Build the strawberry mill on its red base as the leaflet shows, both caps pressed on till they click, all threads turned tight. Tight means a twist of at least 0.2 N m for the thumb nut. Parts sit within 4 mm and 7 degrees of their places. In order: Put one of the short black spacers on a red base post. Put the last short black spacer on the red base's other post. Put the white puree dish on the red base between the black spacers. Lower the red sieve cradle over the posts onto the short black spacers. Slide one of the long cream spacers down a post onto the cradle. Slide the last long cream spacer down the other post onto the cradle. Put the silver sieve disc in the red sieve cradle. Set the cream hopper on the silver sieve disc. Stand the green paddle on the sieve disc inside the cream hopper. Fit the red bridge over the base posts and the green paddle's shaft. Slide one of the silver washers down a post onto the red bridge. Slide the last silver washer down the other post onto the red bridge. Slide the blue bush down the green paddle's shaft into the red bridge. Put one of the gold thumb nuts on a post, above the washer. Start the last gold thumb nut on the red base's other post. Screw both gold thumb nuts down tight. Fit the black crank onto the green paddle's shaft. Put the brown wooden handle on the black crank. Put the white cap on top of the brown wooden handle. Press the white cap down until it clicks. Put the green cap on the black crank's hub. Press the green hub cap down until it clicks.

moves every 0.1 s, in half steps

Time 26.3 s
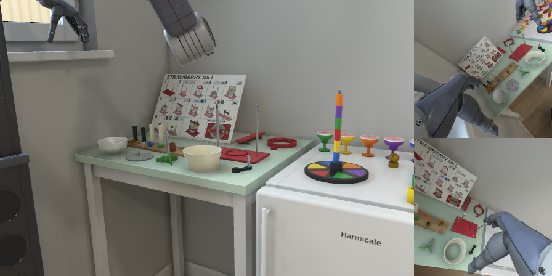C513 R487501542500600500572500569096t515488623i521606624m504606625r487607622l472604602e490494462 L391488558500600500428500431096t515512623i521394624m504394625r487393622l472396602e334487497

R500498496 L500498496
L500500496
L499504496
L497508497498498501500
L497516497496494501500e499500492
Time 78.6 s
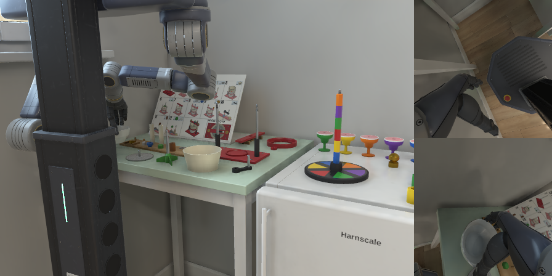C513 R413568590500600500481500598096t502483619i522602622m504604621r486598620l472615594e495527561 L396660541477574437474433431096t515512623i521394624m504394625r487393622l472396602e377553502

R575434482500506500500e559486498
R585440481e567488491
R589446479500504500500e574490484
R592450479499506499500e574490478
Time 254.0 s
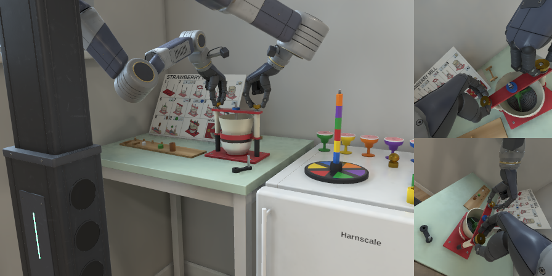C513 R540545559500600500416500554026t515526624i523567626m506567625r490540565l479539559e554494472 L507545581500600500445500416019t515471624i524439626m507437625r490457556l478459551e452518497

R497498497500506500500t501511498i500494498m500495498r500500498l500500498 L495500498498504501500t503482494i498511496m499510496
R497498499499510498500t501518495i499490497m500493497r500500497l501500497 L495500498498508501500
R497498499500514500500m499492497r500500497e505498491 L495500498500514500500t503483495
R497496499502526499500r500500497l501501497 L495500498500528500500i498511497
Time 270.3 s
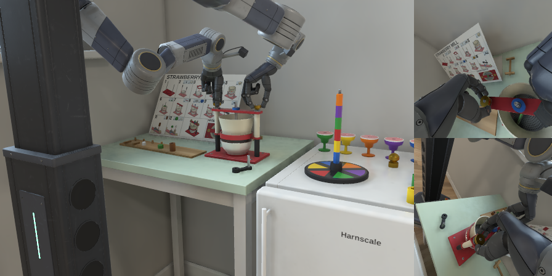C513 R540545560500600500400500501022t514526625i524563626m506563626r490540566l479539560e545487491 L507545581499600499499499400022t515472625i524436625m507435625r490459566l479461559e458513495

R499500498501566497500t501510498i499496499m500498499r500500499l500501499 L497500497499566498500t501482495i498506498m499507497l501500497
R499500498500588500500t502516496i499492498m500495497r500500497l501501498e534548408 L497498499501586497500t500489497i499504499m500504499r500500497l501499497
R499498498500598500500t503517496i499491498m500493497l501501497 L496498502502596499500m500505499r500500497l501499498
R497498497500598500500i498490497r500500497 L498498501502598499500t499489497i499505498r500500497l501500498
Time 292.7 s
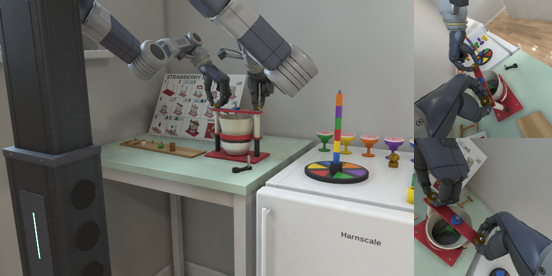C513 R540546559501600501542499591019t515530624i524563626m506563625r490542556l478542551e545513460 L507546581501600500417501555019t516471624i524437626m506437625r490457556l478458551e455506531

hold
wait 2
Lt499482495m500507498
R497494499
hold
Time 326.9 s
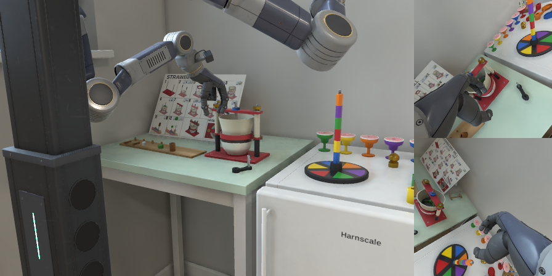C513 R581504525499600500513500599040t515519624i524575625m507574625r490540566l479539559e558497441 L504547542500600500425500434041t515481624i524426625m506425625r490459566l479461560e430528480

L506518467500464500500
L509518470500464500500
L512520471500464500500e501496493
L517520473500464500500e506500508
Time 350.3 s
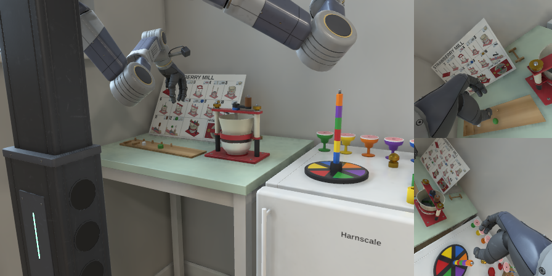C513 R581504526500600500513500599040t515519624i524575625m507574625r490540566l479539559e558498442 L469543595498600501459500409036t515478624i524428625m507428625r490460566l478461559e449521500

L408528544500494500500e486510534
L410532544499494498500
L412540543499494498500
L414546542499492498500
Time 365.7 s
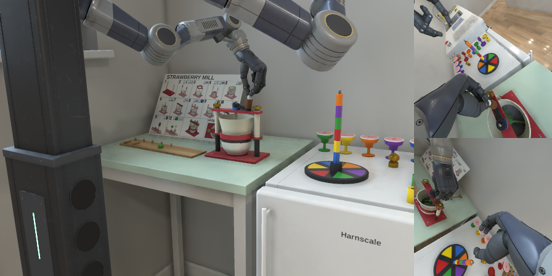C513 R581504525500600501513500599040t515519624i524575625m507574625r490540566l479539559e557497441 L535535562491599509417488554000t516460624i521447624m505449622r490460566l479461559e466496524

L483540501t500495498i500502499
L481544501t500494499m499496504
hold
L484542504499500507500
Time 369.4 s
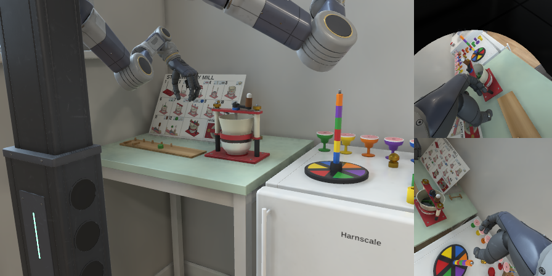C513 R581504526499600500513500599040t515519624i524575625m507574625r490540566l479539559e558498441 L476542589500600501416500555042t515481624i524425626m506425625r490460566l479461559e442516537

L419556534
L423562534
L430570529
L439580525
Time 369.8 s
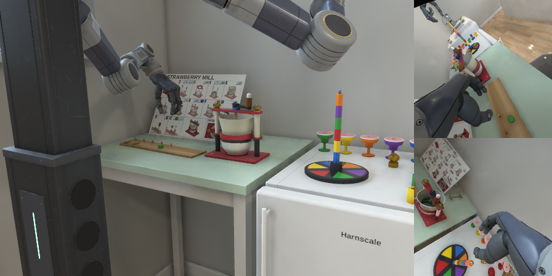C513 R581504526500600500513500599040t515519624i524575625m507574625r490540566l479539559e558498441 L460556596500600500416500555042t515481624i524425626m506425625r490460566l479461559e432519541

L454584519
L468584511
L483572505
L494554500
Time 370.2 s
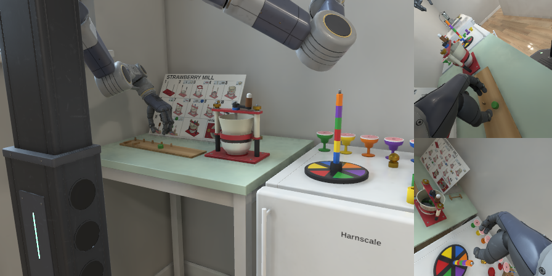C513 R581504526500600500513500599040t515519624i524575625m507574625r490540566l479539559e558498441 L452574599500600499416500555042t515481624i524425626m506425625r490460566l479461559e426520542

L499534498
L499520498
L497510499
hold
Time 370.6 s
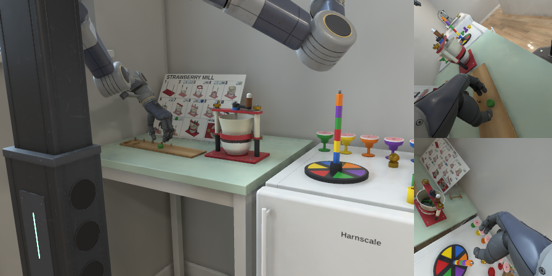C513 R581504526500600500513500599040t515519624i524575625m507574625r490540566l479539559e558498441 L452580599500600500416500555042t515481624i524425626m506425625r490460566l479461559e425520543

hold
L499498498
hold
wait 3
L497512499t500499500i500501500
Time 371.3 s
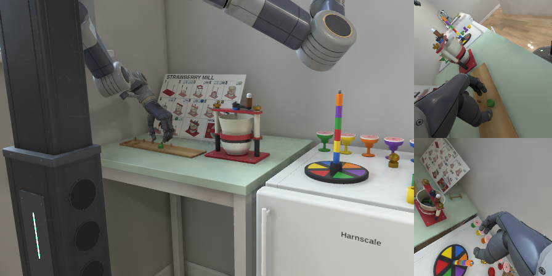C513 R581504526500600500513500599040t515519624i524575625m507574625r490540566l479539559e558498441 L453581599500600500416500555041t515481624i524425626m506425625r490460566l479461559e425520543

L499524498t500491499i499505499m500504499r500500499l500500499
L499526498t500497500i500503500m500503500r499500500l500500501
L497520499t500491499i500505499m500504499r500500499l500500499
L497512499t500502501i500499501m500501501r500500501l500500501
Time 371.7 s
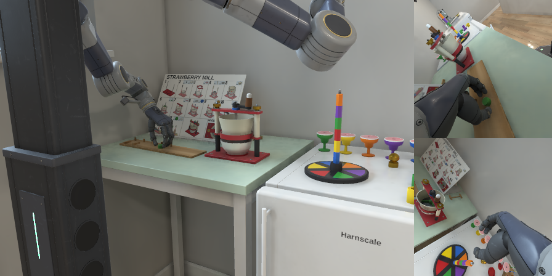C513 R581504526500600500513500599040t515519624i524575625m507574625r490540566l479539559e558498441 L453586599500600500416500555032t515476624i524429625m506428625r490460566l478461559e425520544

hold
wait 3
Lr500500499
L500498500
hold
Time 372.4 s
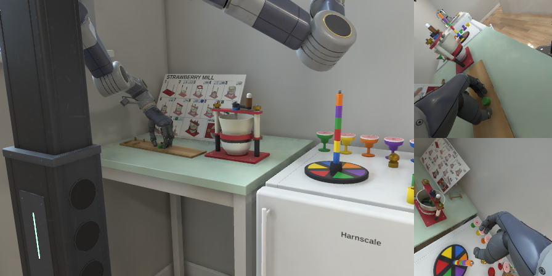C513 R581504526500600500513500599040t515519624i524575625m507574625r490540566l479539559e558498441 L453586599500600500416500555035t515478624i523428626m506428626r490460566l478461560e424520544

hold
hold
Lt500495500i500507500m500506500
hold
Lt500495500i500508500m500506500
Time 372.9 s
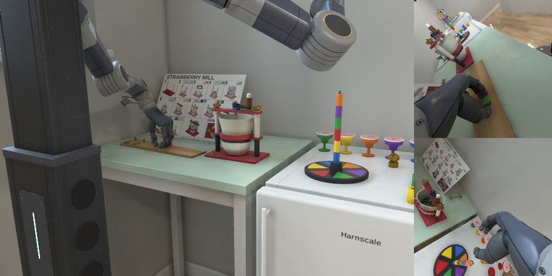C513 R581504526500600500513500599040t515519624i524575625m507574625r490540566l479539559e558498441 L453586599500600500416500555027t515475624i523433626m506433626r490460566l478461560e424520544

Lt500495500i500508500m500506500
Lt500496500i500507499m500506500
Lt500496500i500508499m500506499
Lt500500499i500502499m500506499
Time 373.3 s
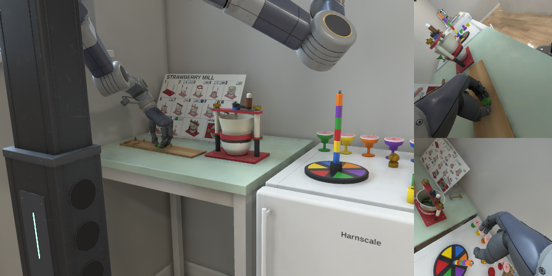C513 R581504526500600500513500599040t515519624i524575625m507574625r490540566l479539559e558498441 L453586599500600500416500555017t515472625i524440626m506440626r490460566l478461560e424520544

Lm500506500
Lt500493498i499504498m500501499l501500499
Lt501487497i499506498m500501498r500500497l501500497
Lt501486498i499505499m500502498
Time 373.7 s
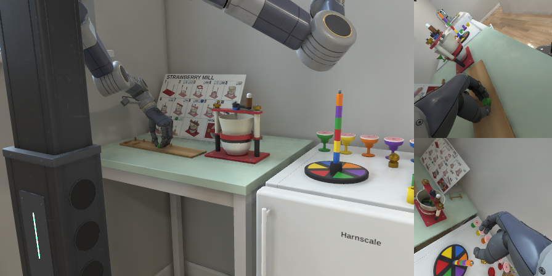C513 R581504526500600500513500599040t515519624i524575625m507574625r490540566l479539559e558498441 L453586599500600500416500555015t515471624i524441625m506441625r490460564l479461558e424520544

Lt501489498r500500497l501500497
L499494498i499507498m500504498r500500497l501500497
L499482498m500505498
L497464499500498500500r500500497l500500498
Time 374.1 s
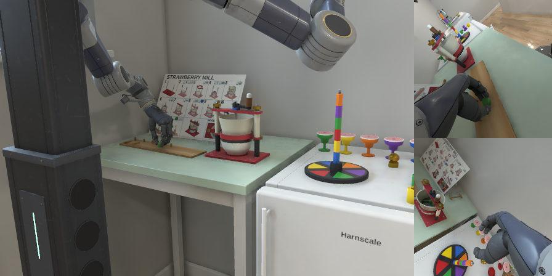C513 R581504526500600500513500599040t515519624i524575625m507574625r490540566l479539559e558498441 L453583599500600500416500554015t515470625i524440626m506440625r490460561l479461555e425520543

L497446497500496500500r500500497l500500498
L504428494500490500500e519502488
L516412491498482501500t501490497r500499498l500499498e527500482
L531408485498476501500t502488497i498508498m499505498
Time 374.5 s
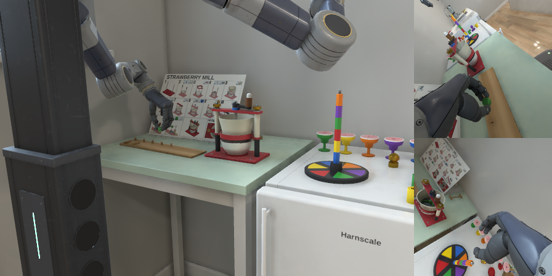C513 R581504526500600500513500599040t515519624i524575625m507574625r490540566l479539559e558498441 L455566598500600500411500545015t515470624i524441626m506441625r490460558l479460552e428521540

L545412479499472498500t502487496m499506497
L560418473499470498500t502486496i498508497r499499499l500499499
L569428469498468501500
L577438466498468501500r500499499l500499499
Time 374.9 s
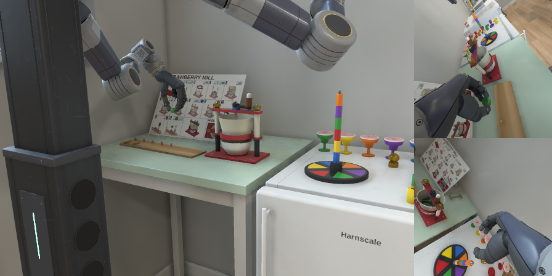C513 R581504526500600500513500599040t515519624i524575625m507574625r490540566l479539559e558498441 L470549592500600500403500523014t515470624i524441626m506441625r490459557l478459551e435522532

L581444465500468500500r500499499
L584448463500470500500e539494462
L586454462499470498500e539490462
L586456462499468498500
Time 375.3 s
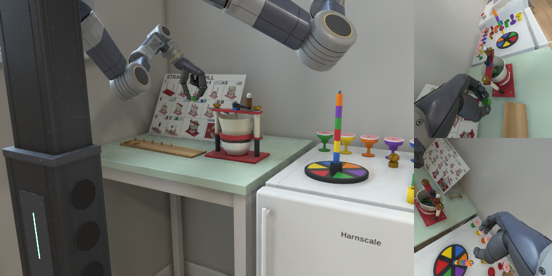C513 R581504526500600500513500599040t515519624i524575625m507574625r490540566l479539559e558498441 L489538584500600500400500500014t515470624i524441626m506441625r490458556l478458551e443521524

L586456462500468500500
L588458462500468500500
L589462463502468499500
L586470462502466499500
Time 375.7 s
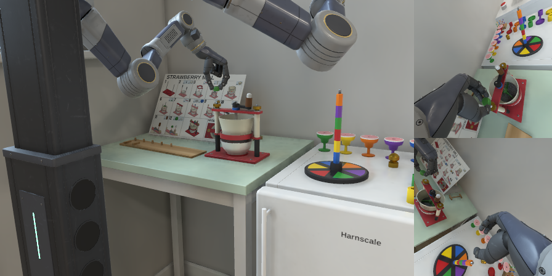C513 R581504526500600500513500599040t515519624i524575625m507574625r490540566l479539559e558498441 L510530576499600500403499475014t515470624i524441626m506441625r490458556l478458551e450518517

L584478463499466498500e532480467
L568496470499470498500e525484470
L540518481500478500500
L518528491502486499500
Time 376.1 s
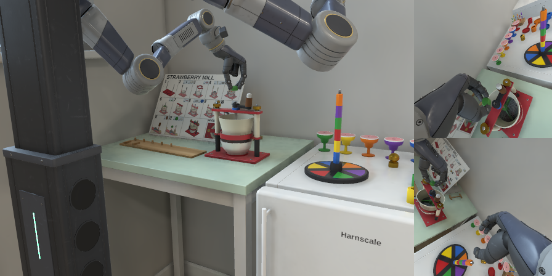C513 R582504526499600500513500599040t515519624i524575625m507574625r490540566l479539559e558498441 L522530571499600500410499457014t515470624i524441626m506441625r490458556l478458551e455515511

L503524497
L497514499
L496506500
hold
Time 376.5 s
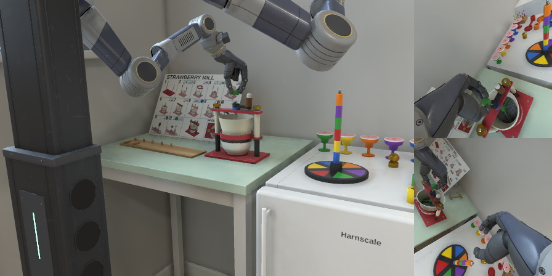C513 R581504526500600500513500599040t515519624i524575625m507574625r490540566l479539559e558498442 L523534570500600500411500455014t515470624i524441626m506441625r490458556l478458551e453517509

hold
hold
hold
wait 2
Lt500486496i499509497m501505498r500499500
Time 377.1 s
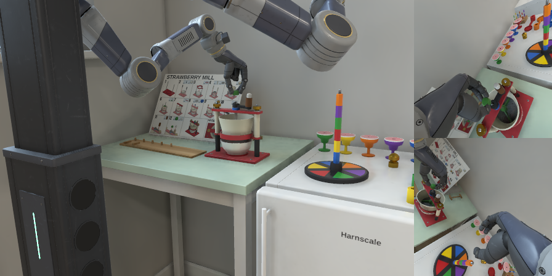C513 R581504526500600500513500599040t515519624i524575625m507574625r490540566l479539559e558498441 L523534570500600500411500455014t515470624i524441626m506441625r490458556l478458551e453517509

L496498500
hold
hold
hold
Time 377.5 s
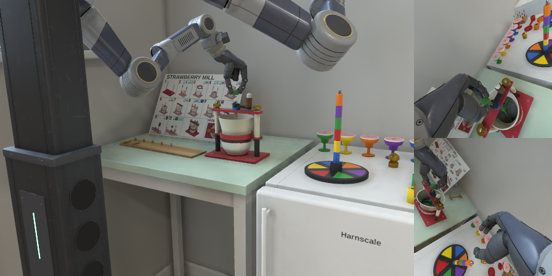C513 R581504526499600500513500599040t515519624i524575625m507574625r490540566l479539559e558498441 L523534571500600500411500455014t514470624i525441626m507441625r490457556l478458551e453517509

L496508500493500499500t502491498i498506498m499504499
L496518500488498498500
L496522500492498497500
L497522499t502490497
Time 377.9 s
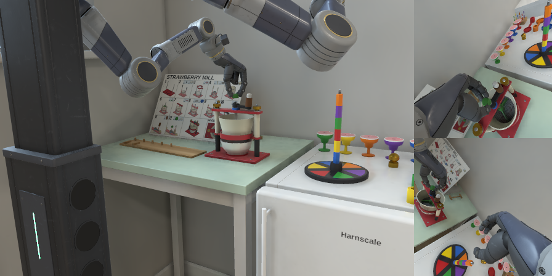C513 R581504526500600500513500599040t515519624i524575625m507574625r490540566l479539559e558498441 L523536570501600495411499454015t515471625i524441626m506441625r490457556l478458551e452518510

L497520499
L497516499
L497508499500500500500
Lt502488497i498508498m500504498
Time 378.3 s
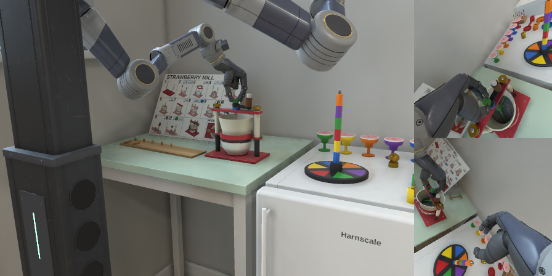C513 R581504526500600500513500599040t515519624i524575625m507574625r490540566l479539559e558498441 L523541571501600495411499454015t515470624i524441626m506441625r490457556l478458551e451519510

hold
hold
Lt501494498i499504498m500502499
Lt499500500i500500499m500500501
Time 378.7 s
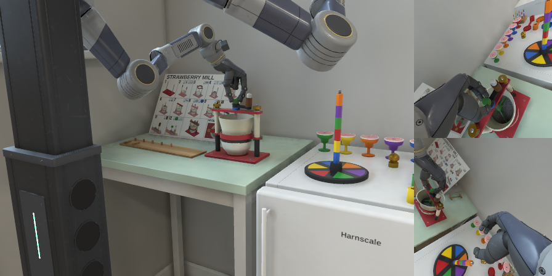C513 R581504526499600500513500599040t515519624i524575625m507574625r490540566l479539559e558498441 L523541570501600495411499454015t515470624i524440626m506441625r490457556l478458551e451519510

Lt500502500i500499500m500499500
Lt500503500i500497500m500497500
Lt500504500i500496500m500496500
Lt500507500i500490500m500490500r500501502l500501501
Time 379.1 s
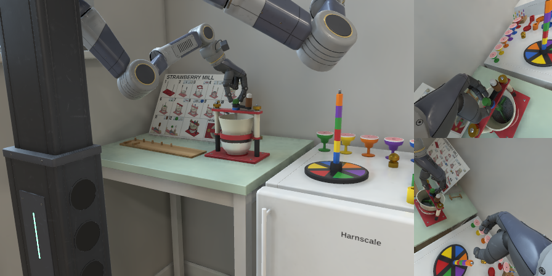C513 R581504526500600500513500599040t515519624i524575625m507574625r490540566l479539559e558498441 L523541570501600495411499454022t515474624i524437626m506437626r490457556l478458551e451519510

Li500490500m500490500r500502504l501503503
Lt500503500r500501503l501502505
Li500498500m500497500r500501506l500501503
Ll500500502
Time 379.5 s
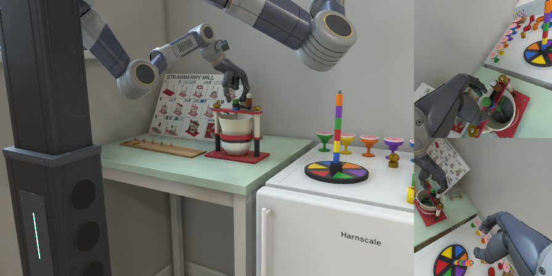C513 R581504526500600500513500599040t515519624i524575625m507574625r490540566l479539559e558498441 L523541570501600495411499454036t515479624i524428626m506428626r490459561l479461555e451519510

Lr500501505l500499503
Lr500500502
L496496500r500500502l500500503
L496494500
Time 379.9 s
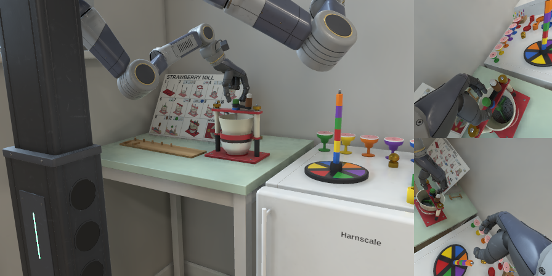C513 R581504526500600500513500599040t515519624i524575625m507574625r490540566l479539559e558498441 L523541570501600495411499454036t515479624i524428626m506428626r490460565l478460558e451519510

L497490499
L497486499
L496484502
L496484502
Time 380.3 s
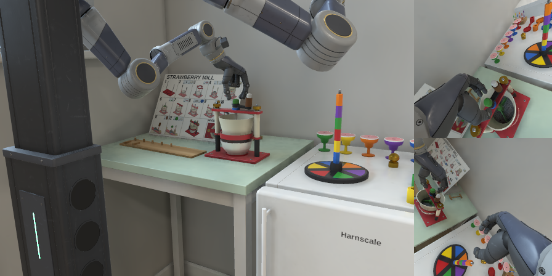C513 R581504526500600500513500599040t515519624i524575625m507574625r490540566l479539559e558498441 L523539570501600495411499454036t515479624i524428626m506428626r490460566l478461559e452518510

L496488500
L496492500
hold
L497496499
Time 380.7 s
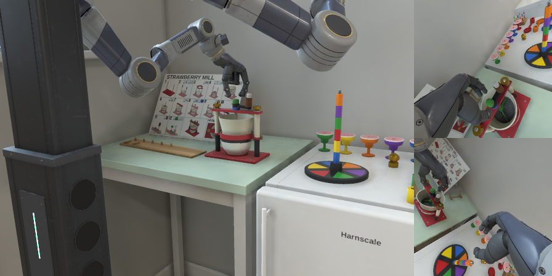C513 R581504526500600500513500599040t515519624i524575625m507574625r490540566l479539559e558498441 L523537571501600495411499454036t515479624i524428626m506428626r490460566l478461559e453517510

hold
hold
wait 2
Lt500485500i498507501m498508501
Lt500483500m497508501
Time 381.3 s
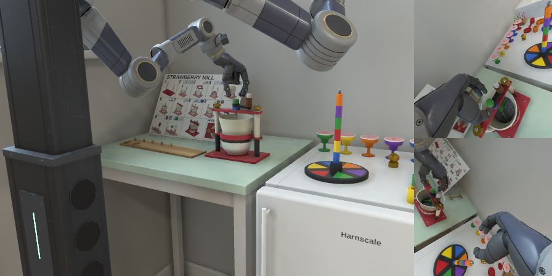C513 R581504526500600500513500599040t515519624i524575625m507574625r490540566l479539559e558498441 L523536571501600495411499454035t515478624i524428626m506428626r490460566l478461559e453517510

Lt501483499i498507500m498509500
Li499510499m500511498
Li499511498m501511497
Li499511498m500509498
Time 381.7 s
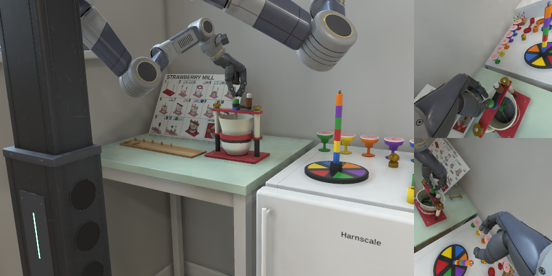C513 R581504526500600500513500599040t515519624i524575625m507574625r490540566l479539559e558498441 L523536571501600495411499454002t516459624i521442626m504443625r490460566l478461559e453517510

Lm500505499
hold
hold
hold
L495502493507502497500
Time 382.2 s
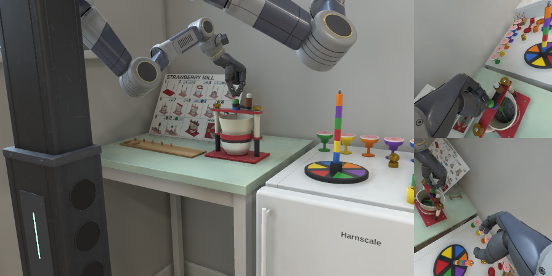C513 R581504526500600500513500599040t515519624i524575625m507574625r490540566l479539559e558498441 L523536571501600495411499454000t516459624i521447625m504448624r490460566l478461559e453517510

L495506487515502494500
L495508489
L497506497504500498500
L496506500
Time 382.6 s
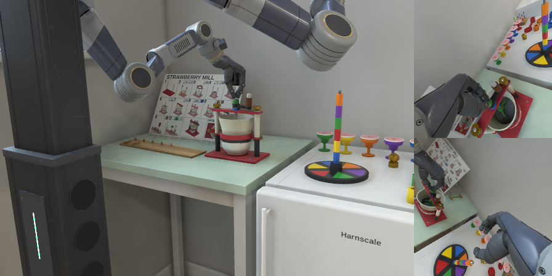C513 R581504526500600500513500599040t515519624i524575625m507574625r490540566l479539559e558498441 L523538569504600502411504455000t516459624i521447625m504448624r490460566l478461559e449521508

L496510500
L496514500i500501499
L493522499t500499500i500501499m500499500
L490532498i500501499m500498500
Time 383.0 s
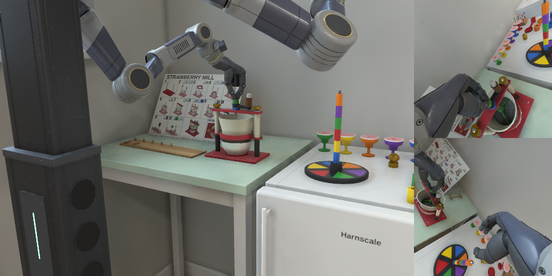C513 R581504526500600500513500599040t515519624i524575625m507574625r490540566l479539559e558497442 L523539569506600503411506455000t515460624i521448624m504449623r490460566l478461559e448521507

L490540496m500497501
L488544498t500498500m500496502
L488548498t500497499i500501500m500495503
L488550498t501497499i500503500m500495504
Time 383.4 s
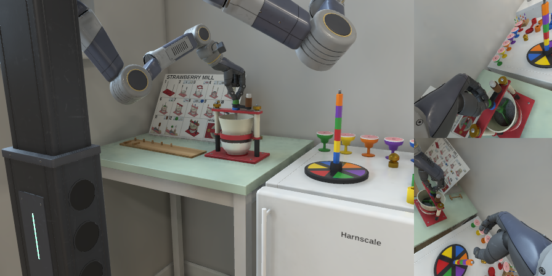C513 R581504525500600501513499599040t515519624i524575625m507574625r490540566l479539559e558497442 L523539569507600504411508455000t515459624i521448624m504448622r490460566l478461559e447522507

L488548498t501496499i500506499m500496504
L490538498i500507499m499497504
L491526499t501494499m499496504
L493514499e508494499
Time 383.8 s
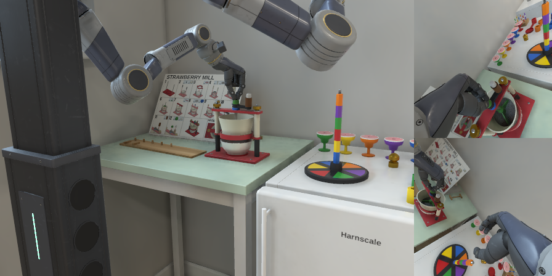C513 R581504526500600500513500599040t515519624i524575625m507574625r490540566l479539559e558498442 L523539569507600503411507455000t515460624i521450624m504449623r490460566l478461559e448522507

L493504499t500499499i499496500m500497501e512492497
L495498498i498493501m500496501
L496494500499500503500i498493501m501495500
L496486500i499496500
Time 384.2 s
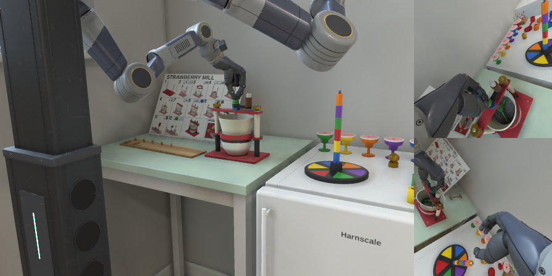C513 R581504526500600500513500599040t515519624i524575625m507574625r490540566l479539559e558498442 L523539569504600502411504455000t515459624i520445625m504447624r490460566l478461559e450521507

L497480499i500502499m500500499
L497474499i501504499m499503500
L496474500i501504500
L496476500i501503500m500502500
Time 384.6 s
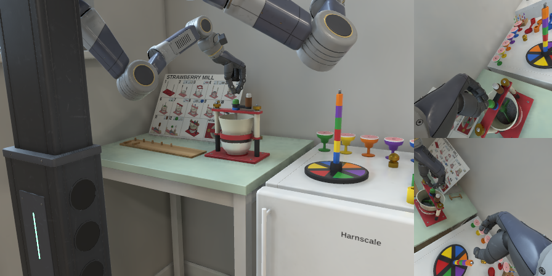C513 R581504526500600500513500599040t515519624i524575625m507574625r490540566l479539559e558498441 L523534569504600502411504455000t515459623i520446624m504446624r490460566l478461559e451519508

L497480499
L497488499
hold
hold
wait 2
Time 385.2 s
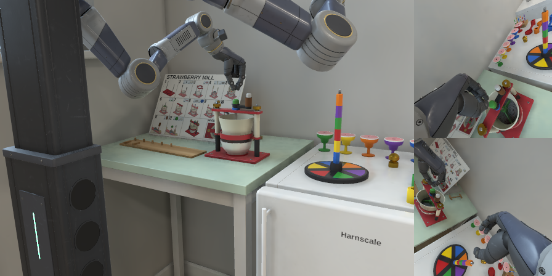C513 R581504526500600500513500599040t515519624i524575625m507574625r490540566l479539559e558498441 L523531569503600502411504455000t515460623i521447625m504447624r490460566l478461559e452518508

L492470497500504500500t500511501i502488501m502488502
L484438493500510500500t500520501i502483501m502480502
L466426486498516501500t500526501i502474501m502476501
L445426477499520503500t500527500i501477500m501475500
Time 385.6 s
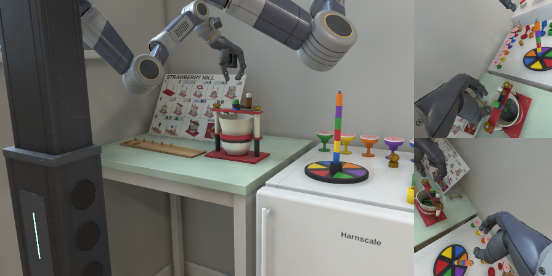C513 R582504526499600500513500599040t515519624i524575625m507574625r490540566l479539559e558498441 L519520568503600501408503461033t515477625i523430626m506429626r490460566l478461559e455515510

L431432470499522503500t500520500i501479500m500480500
L424440467499522503500
L424450467499520503500e510488509
L432456472499518503500e518480501
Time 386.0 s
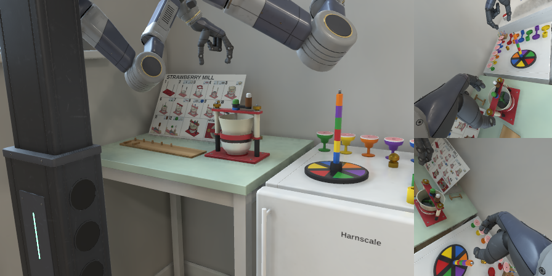C513 R581504526500600500513500599040t515519624i524575625m507574625r490540566l479539559e558498442 L504507561502600501403502477073t515497625i524410626m506409626r490460566l478461559e456514512

L449470480499516503500e546452459
L461488484499512503500e563430427
L475500480497510503500e549438434
L486502486e522466469
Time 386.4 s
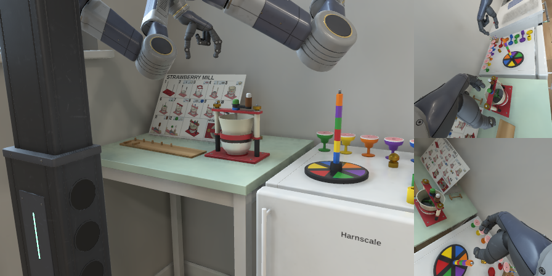C513 R581504526499600500513500599040t515519624i524575625m507574625r490540566l479539559e558498442 L496503557501600500401501485074t515497625i524409626m506409626r490460566l478461559e466502501

Le506488493
L494500502
hold
hold
